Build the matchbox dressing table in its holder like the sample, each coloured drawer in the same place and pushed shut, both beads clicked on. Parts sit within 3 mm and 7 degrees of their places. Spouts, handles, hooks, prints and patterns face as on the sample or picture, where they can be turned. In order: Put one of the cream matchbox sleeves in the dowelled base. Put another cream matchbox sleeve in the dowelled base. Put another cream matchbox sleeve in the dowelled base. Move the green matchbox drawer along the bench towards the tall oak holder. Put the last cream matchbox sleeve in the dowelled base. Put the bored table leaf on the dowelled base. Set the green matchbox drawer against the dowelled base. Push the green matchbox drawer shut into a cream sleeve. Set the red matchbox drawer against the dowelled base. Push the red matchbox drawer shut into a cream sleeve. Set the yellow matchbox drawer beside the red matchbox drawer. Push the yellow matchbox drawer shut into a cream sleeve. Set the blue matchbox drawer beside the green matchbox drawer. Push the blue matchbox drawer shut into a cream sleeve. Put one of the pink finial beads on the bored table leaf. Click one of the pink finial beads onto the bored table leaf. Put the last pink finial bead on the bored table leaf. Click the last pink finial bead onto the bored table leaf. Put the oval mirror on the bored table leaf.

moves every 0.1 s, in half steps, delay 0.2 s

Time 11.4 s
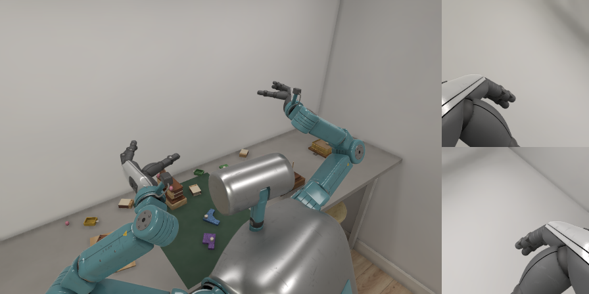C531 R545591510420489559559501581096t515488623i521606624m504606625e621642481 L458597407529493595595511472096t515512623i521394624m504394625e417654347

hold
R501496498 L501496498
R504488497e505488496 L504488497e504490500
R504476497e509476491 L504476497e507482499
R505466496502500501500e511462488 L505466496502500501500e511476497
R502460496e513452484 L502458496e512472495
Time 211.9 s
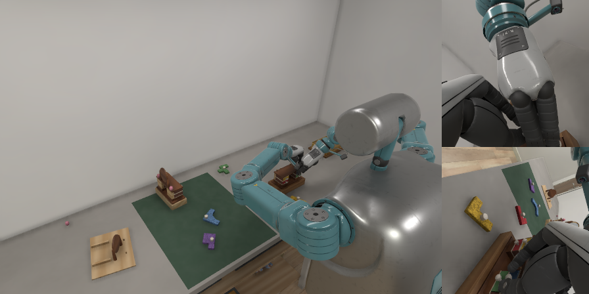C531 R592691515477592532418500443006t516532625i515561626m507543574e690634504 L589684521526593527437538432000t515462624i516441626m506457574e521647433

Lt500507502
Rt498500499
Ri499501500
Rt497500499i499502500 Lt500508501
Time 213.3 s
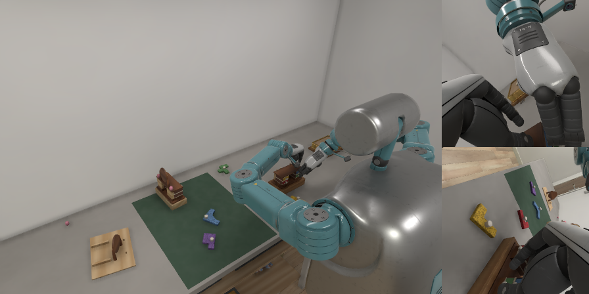C531 R595691511477592532418500443013t514527624i515566625m507544574e693634502 L589682521526593527437537432007t515471626i516441626m506457574e521645433

hold
R507484490 L484492491500494503500t500503499i499495499
R513464482 L465484480499488504500t500507500i499492500
R510438485 L444474465499484509500t500507500i499493500
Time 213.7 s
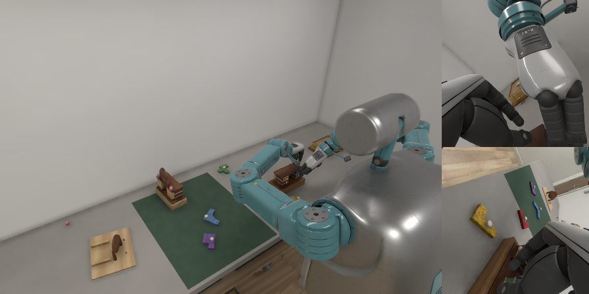C531 R595691511477592532418500443012t515528624i515566625m507544574e694633501 L589681521525593527437537432002t515466625i516441626m506457574e519644432

R503422492 L431472455497480510500
R501420498 L419474452496478512500e432466454
R500428500 L411480449496478512500e434472448
R500442500 L410488448497478510500e439480441
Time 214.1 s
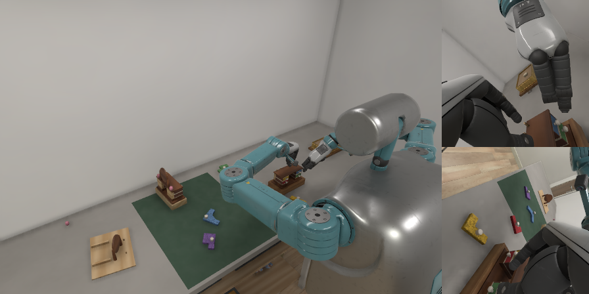C531 R597679508477592532418500443012t515528624i515566625m507544574e696631500 L578676515517594529443534425012t515472625i515434626m506457574e510640427

R500458500 L411494446496480509500
R500478500 L409500445496480509500
L408504446496480509500
L410512448495480511500
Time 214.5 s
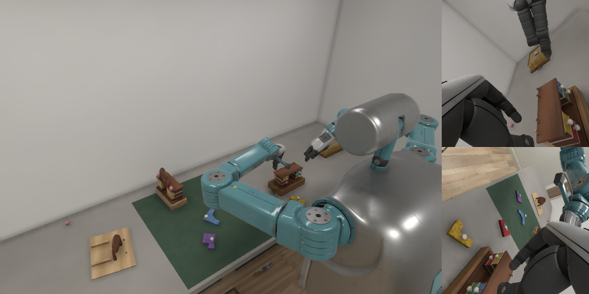C531 R597667508477592532418500443012t515528624i515566625m507544574e696627500 L559673504506596529453528416012t515473625i515434626m506457574e497635415

R500500500 L413522450495480511500
R500500500 L416536452493480510500e470502439
L423546457493480510500
L435548463494482508500
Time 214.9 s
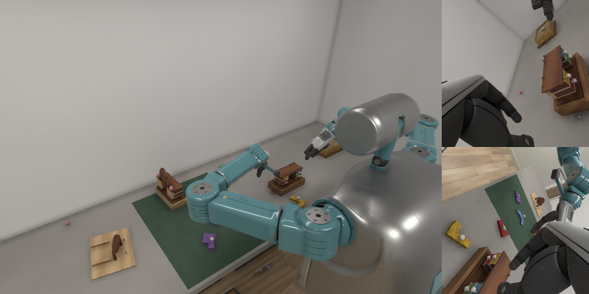C531 R597666508477592532418499443012t515528624i515566625m507544574e696627500 L538677491493596526465522409012t515473625i515434626m506457574e487636398

L449548468494484508500
L460538476495488507500
L472528485497490505500
L484516491
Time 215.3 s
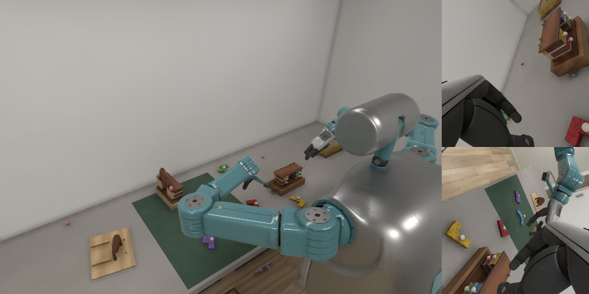C531 R597666508477592532418500443012t515528624i515566625m507544574e696627500 L526685484486597521475517405012t515473625i515434626m506457574e484638391

hold
hold
hold
B501503500
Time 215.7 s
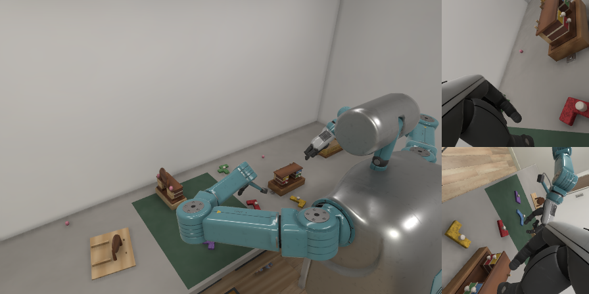C531 R597666508477592532418500443012t515528624i515566625m507544574e696627500 L522689482483597519479515403012t515473625i515434626m506457574e484640389

B502509500
B504517500
B506526500
B508535500
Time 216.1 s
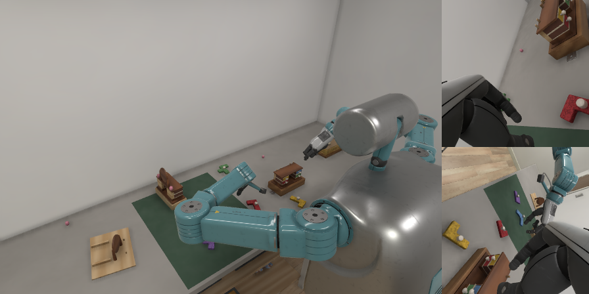C531 R595666507477592532418499443012t515528624i515566625m507544574e695627500 L520689481483597519479515403012t515473625i515434626m506457574e482640388

B510543500
B512550499
B513556499
B514560500
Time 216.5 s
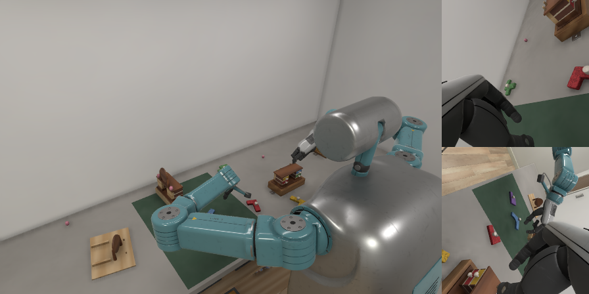C531 R576666500477592532418499443012t515528624i515566625m507544574e676627492 L502689474483597519479515403012t515473625i515434626m506457574e463640381

B514564500
B515566500
B515567499
B515566499
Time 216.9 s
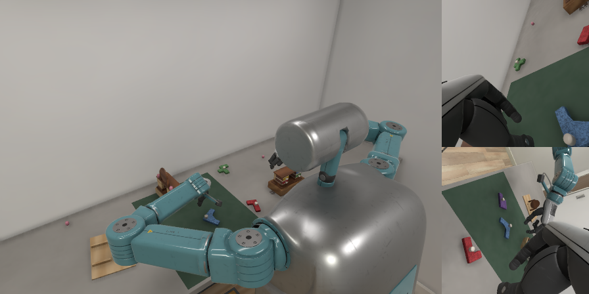C531 R550666489477592532418500443012t515528624i515566625m507544574e649627481 L475689463483597519479515404012t515473625i515434626m506457574e437640370

B515565500
B515562500
B514558500
B512553500
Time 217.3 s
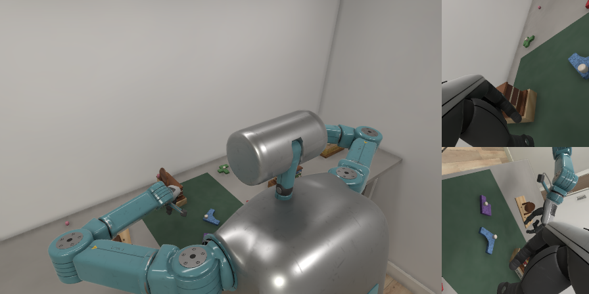C531 R526666479477592532418500443012t515528624i515566625m507544574e629627472 L451689453483597519479515404012t515473625i515434626m506457574e416640361

B510547500
B509540499
B508532499
B506524500
